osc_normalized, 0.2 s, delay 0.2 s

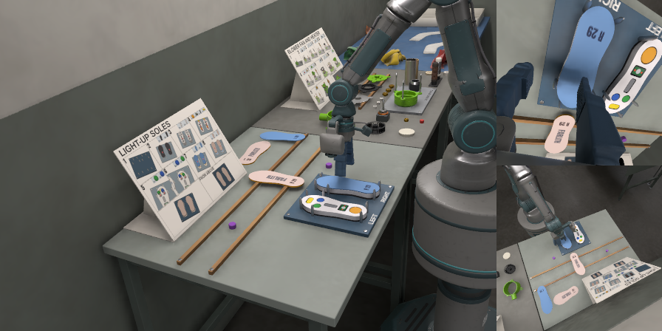R 330 217 871, -5 14 -99, -27 95 15, 71. Base. Camera -394 1314 1594, 64 -62 -46, -73 -67 -10

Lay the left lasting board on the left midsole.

[0.327, -0.171, 0.002, -0.003, 0.005, 0.001, -0.51, 0.000, 0.000, 0.000]
